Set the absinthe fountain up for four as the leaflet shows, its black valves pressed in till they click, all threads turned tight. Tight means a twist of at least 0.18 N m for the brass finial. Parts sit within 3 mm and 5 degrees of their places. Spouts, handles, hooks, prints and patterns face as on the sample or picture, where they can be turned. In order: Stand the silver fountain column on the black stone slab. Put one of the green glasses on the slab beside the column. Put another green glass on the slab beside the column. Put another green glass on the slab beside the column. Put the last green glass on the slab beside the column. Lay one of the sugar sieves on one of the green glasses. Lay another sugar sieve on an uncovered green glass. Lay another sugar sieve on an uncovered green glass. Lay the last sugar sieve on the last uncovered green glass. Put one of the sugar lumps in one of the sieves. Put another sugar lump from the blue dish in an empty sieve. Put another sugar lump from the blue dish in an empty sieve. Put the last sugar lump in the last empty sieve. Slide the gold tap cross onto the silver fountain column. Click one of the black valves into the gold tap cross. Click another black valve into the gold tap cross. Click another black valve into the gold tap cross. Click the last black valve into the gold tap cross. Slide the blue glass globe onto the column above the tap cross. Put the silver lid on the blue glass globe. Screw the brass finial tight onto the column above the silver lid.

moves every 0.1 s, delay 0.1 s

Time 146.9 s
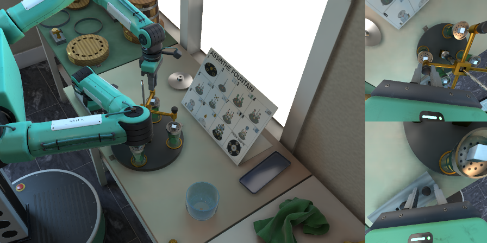C549 R418784497519598503516500401041e461708423 L468747501498599488473488404022e401677571

L499512500497500501500
L498511499
L498513498
L498513498
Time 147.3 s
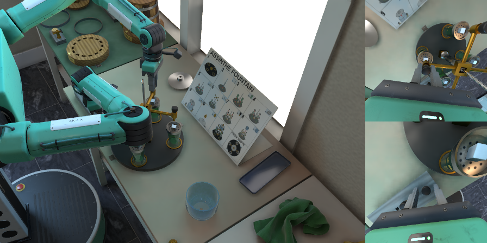C549 R418784497519598503516500401041e461708423 L468749502497599484473484405022e400680573

L498511498
L498502496504500500500
L497495494507500499500
L497489493510500498500
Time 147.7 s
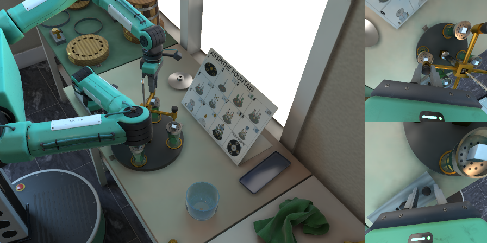C549 R418784497519598503516500401041e461708423 L468750501497599488474487404022e401680572

R499499499 L498486495512501497500e504480480
L498490497508501498500e502484485
L499496499e501495494
Le501502499
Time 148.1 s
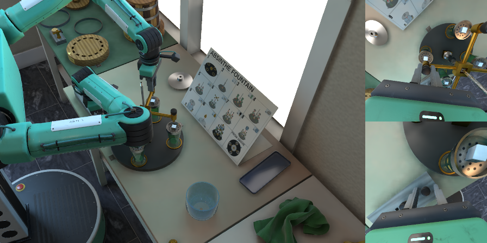C549 R418784496519598503516500401041e461708423 L467746499500600501473501404022e402672565

hold
hold
hold
L498498499
L498498499
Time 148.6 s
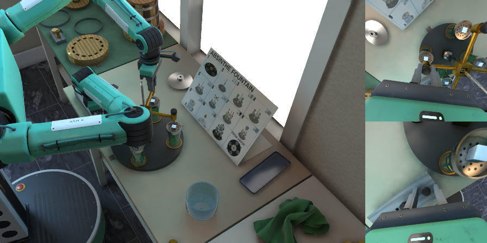C549 R418784497519598503516500401041e461708423 L467746500500600501473501404022e402672565

L498498499
hold
hold
R499499499500500500470 L499499499500500500518
hold
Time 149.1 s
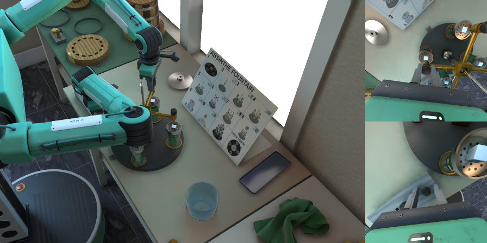C549 R418784497519598503516500401041e461708423 L467746500500600501473501404022e402672565

hold
hold
R499498500
R499490500
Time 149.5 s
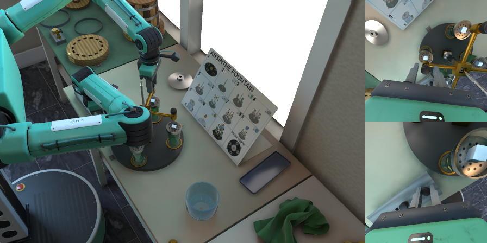C549 R418784496518598503516500401022e461708422 L467745499500600501473501404040e402672565

R498480499
R496471492
R494465484
R492464472
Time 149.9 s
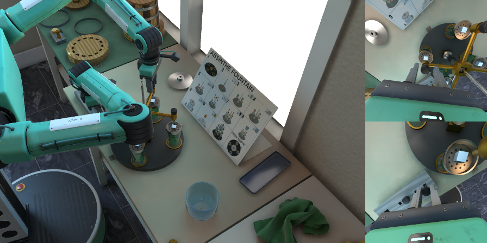C549 R417774494519598503516500401022e461704421 L467746500500600501473501404040e402672565

R493465462
R503467458
R516468459e498478444
R526470462 L499499500
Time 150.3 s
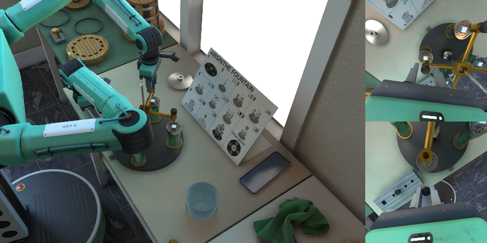C549 R417761481519598504516501401022e462694406 L467745499500600501473501404040e402672565

R532472466 L499497500
R536473469 L499490500
R538474470 L498481500
R539475471 L492474501500499500500
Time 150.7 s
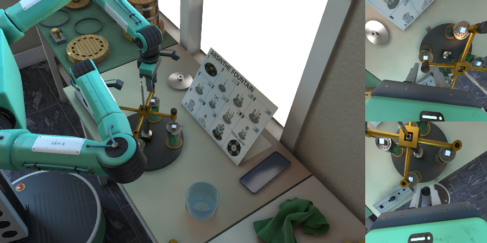C549 R433747464518598503516500401022e459688380 L467743499500600501473501404040e402671565

R539476472 L485473503500498500500
R538478473 L469481507500497500500e483485516
R536482475 L453491510500496500500e476486525
R525493483 L446501511500496500500e475491528
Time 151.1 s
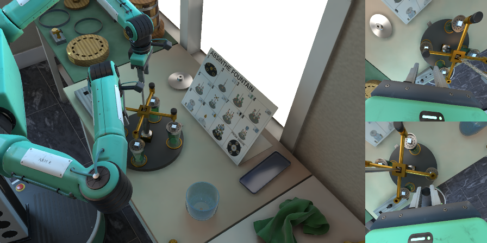C549 R451738451518598503516500401022e452688360 L458734501500600501476501403040e397665569

R514503491 L446509511499496500500e476495527
R506505496 L449518510499496501500
L452526510500495501500
L456533509500495501500
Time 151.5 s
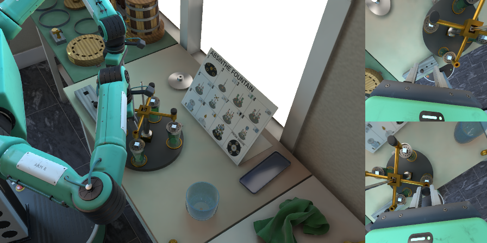C549 R457738447519598503516500401022e449690353 L435739505500600501482501402040e385662581

L459536508500496500500e491509515
R499499501 L461539508500496500500e495510511
L463539507500496501500
L466540506500496501500
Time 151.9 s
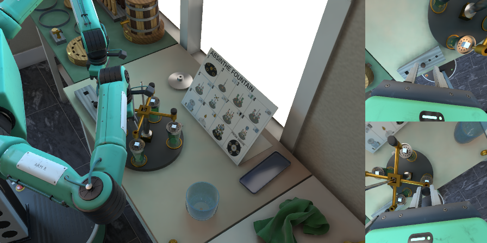C549 R457738447519598503516500401022e449689353 L417756509500600501489501401040e381666587

L470538506500497500500
L480531504
L490522502e506511499
L496511500
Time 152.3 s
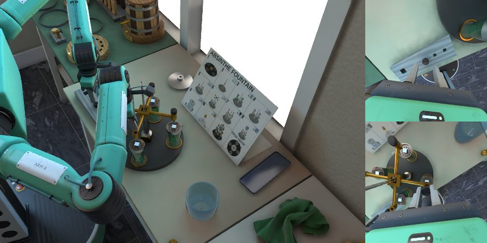C549 R457738448519598503516500401022e449689353 L407771511500600500492500400040e382673591

L498503500
hold
hold
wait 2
L500499501
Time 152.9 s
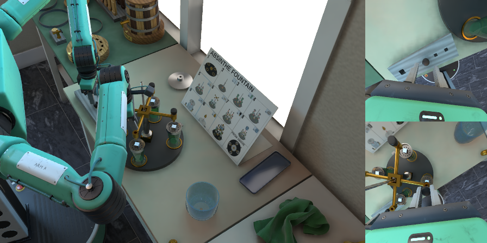C549 R457738447519598503516500401022e449690353 L406773511500600500492500400040e383674590

L500500501
hold
hold
hold
R499503500 L499504500
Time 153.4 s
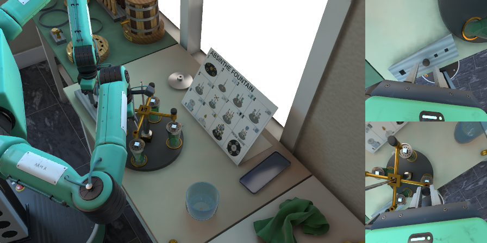C549 R457738447519598503516500401022e449690353 L407773511500600500492500400040e383674590

R499508500 L499509500
R499509500 L499514500
R499507500 L499516500
R499505500 L499515500
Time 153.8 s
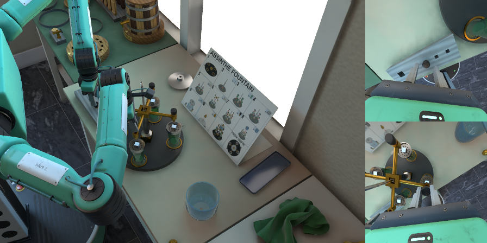C549 R457741447519598503516500401022e449691353 L407776511500600500492500400040e384677590

R499505500 L499513499
R498505499503500499500 L499511500
R498506499506500499500 L499508501
R499507498508500499500e491506485 L499504500
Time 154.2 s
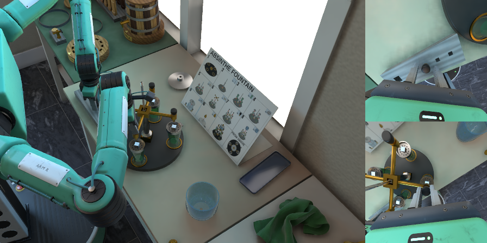C549 R457744447519598503516500401022e449693352 L407782511500600500492500400040e387681590

R499507498507500499500e491505484
R498507497506500499500e492508487 L499499500
R498508497504500499500
R498510498503500499500
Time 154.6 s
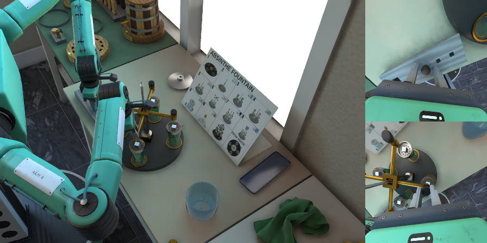C549 R457747446521597515516512402022e445695345 L407784511500600500492500400040e387682590

R499510499502500499500
R499511501
R500510501
R500509501
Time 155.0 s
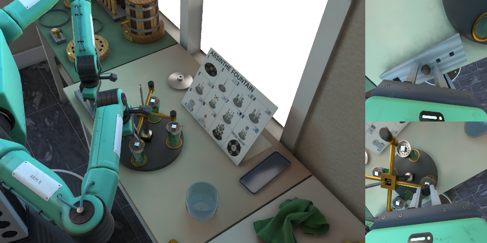C549 R457750445522596519516515402022e443698343 L407784511500600500492500400040e387682590

R500508501
R500502503496500502500
R501495506493500502500
R501489507489500502500
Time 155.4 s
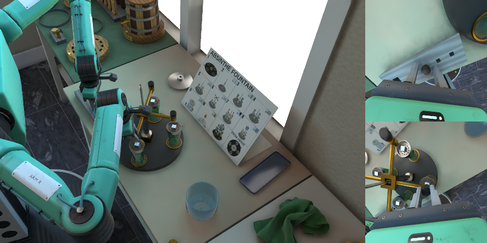C549 R457750446522596517516514402022e444698344 L407784511500600500492500400040e387682590

R499487505488500502500
R498490502493500501500
R498495501498500500500
hold
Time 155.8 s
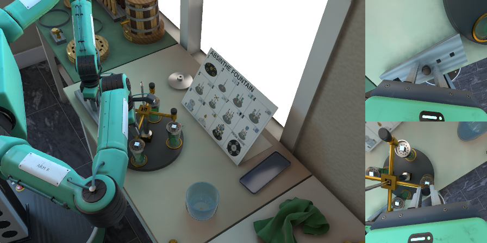C549 R457746448519598504516501401022e449693353 L407784511500600500492500400040e387682590

hold
R499499500500500500519 L499500500500500500471
hold
hold
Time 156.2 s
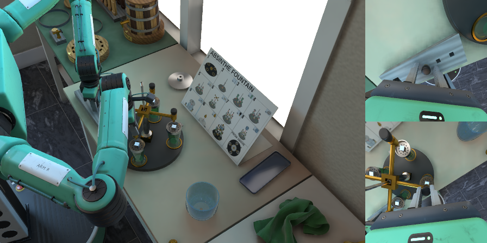C549 R457746448519598503516500401027e450693353 L407784511500600500492500400031e387682590

hold
R499498500 L499498500
R499491500 L499492500e498493500
R499482499 L499485500e496488499
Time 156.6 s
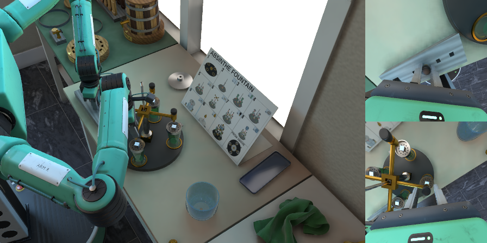C549 R457745448519598503516500401041e450692353 L407784511500600500492500400021e387682589

R502476497500499501500 L499477499
R508475494499498502500 L500471498
R521486485499497503500 L505466493
R533499476499496504500 L510462487
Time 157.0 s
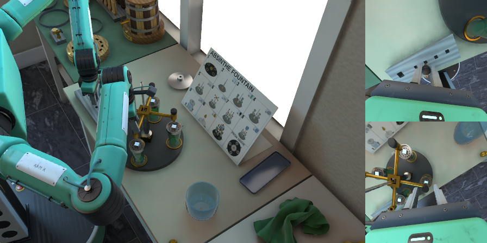C549 R458738447518598503517500401041e448689352 L407776511500600500492500400021e384676590

R539507470499496504500e490509482 L515462482
R540511470499496503500e491507485 L517463479
R539514471499496503500 L517465478
R538517472499496504500 L518465478e508483480
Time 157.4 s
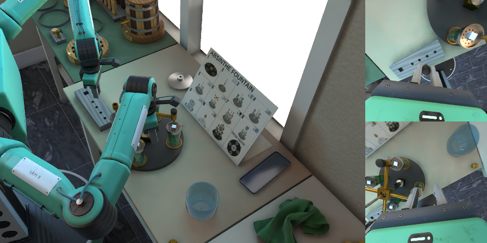C549 R473738436512599502522500403041e444693345 L412761505500600501492501400021e385667585

R537519474499496503500 L518466477e508484479
R536522474499496503500 L519467476e509487479
R535524475499496503500 L520470475e512491477
R534526476499496503500 L522473474e513492475
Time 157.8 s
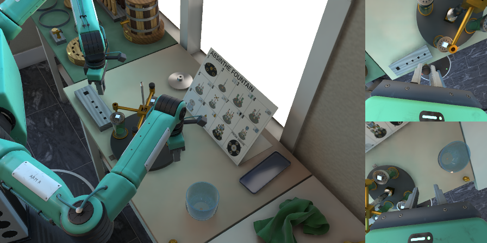C549 R493748423505600502529500404041e443697342 L422744493500600501492501400021e388660576

R531527478499497503500 L522483474e516497474
R527526481499497502500 L520493476e517502475
R517523488499498501500 L515502483e514505481
R507518495 L508507491
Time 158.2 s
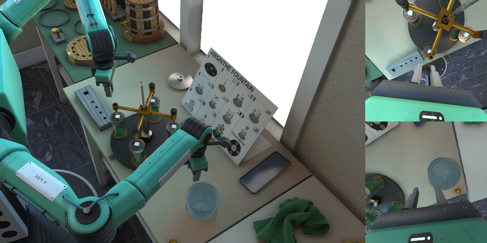C549 R507760413499600500534501406041e445701344 L432736481500600501492501400021e395658564

R501509500 L502505497
hold
hold
hold
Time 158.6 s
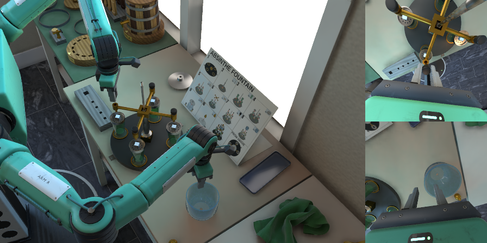C549 R510765411499600500535500406041e445703345 L435739479500600501492501400021e397659562

L499499500
hold
hold
L498499501
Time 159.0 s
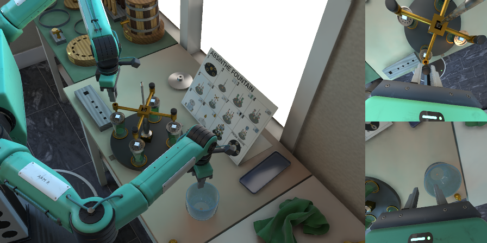C549 R510765411499600500535500406041e445703344 L435738479500600501492501400021e397659561

hold
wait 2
R498504503500500500491 L498503501
R497509504 L498508501
R498514503 L499509501
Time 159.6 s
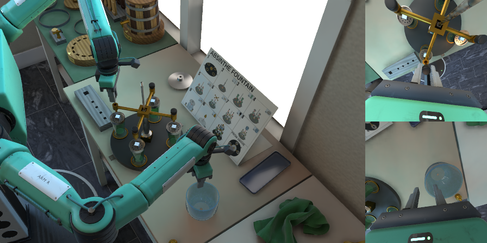C549 R509767412499600500535500406031e445704345 L434740479500600501492501400021e397659562

R499517501 L499507501
R499517500 L499505501
R498515500 L498505501500500499500
R499511501 L498505501499500496500
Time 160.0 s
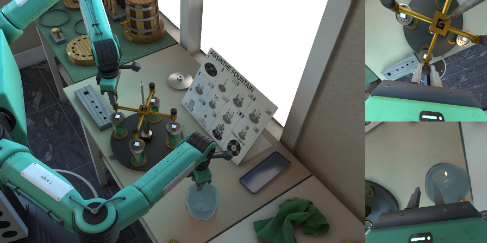C549 R509774412499600500535500406032e446706345 L435743479500600501492501400021e398661562

R499508501 L497506501498500493500
R498504501 L497506502498500493500
L496507501499500493500
R499499500 L496508501499500494500
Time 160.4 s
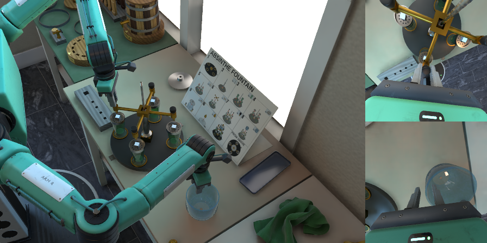C549 R509778412499600500535500406032e446708346 L434746479509600498492499400021e397661563

L495509501499500496500e500499500
L496510501499500497500
L498510501
L499510501500500499500
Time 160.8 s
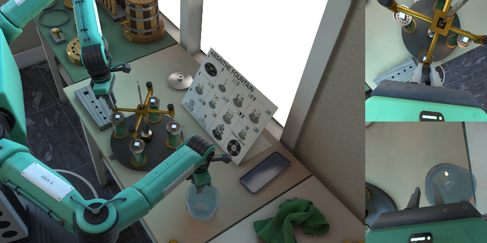C549 R509778412499600500535500406032e446708346 L433749479516599497492499400021e396659564

L500512500
hold
L500507500
L502501500500500504500
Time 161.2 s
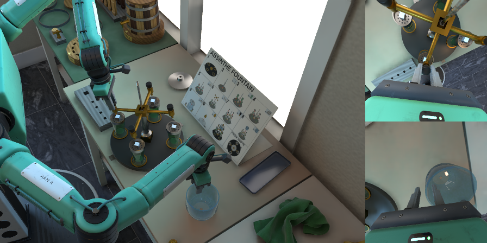C549 R509778412499600500535500406032e446708346 L433750479517598497492499400021e397660564

L504494500501500508500
L504489500502500510500
L501486499503500511500
L499490499502500507500
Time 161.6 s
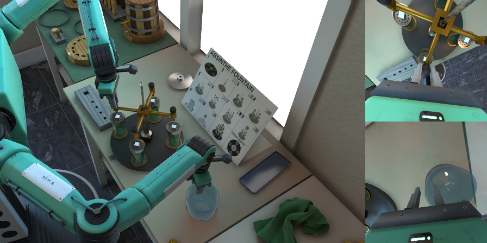C549 R509778412499600500535500406032e446708346 L434747479505600500492500400021e398662563

L499496500
hold
hold
hold
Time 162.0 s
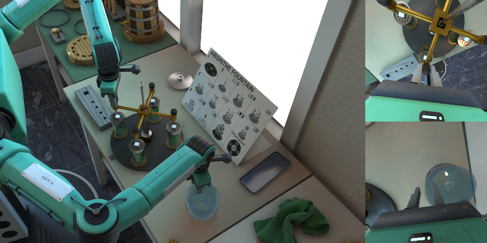C549 R509778412499600500535500406032e446708345 L435746479501600501492501400021e399662561

R499499500500500500468 L498499501500500500519
hold
hold
hold
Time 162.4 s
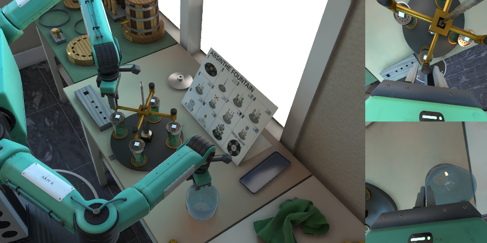C549 R509778412499600500535500406004e446708346 L434746479500600501492501400040e399662562

R499497501 L499498500
R498489502 L499491500
R496478504 L499483501e495492500
R491467511 L500476505
